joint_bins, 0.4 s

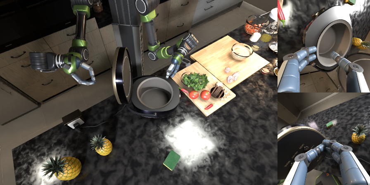R joints -8 53 83 91 -107 88, 657 72 424, 21 78 -59, 78 -49 -38, 0, tips 0 -3 144, 12 5 146, -12 5 146. L joints 62 7 133 79 -103 139, 401 432 227, 48 -26 -84, 74 -39 55, 36, tips 0 26 146, 12 -27 146, -12 -28 146. Torso joints 683. Camera 991 412 967, -49 -17 -86, -23 97 -6

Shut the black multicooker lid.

128 128 127 128 128 128 0 128 128 128 128 128 128 128 128 128 171 136 123 142 122 132 70 128 128 128 128 128 128 128 128 128 128
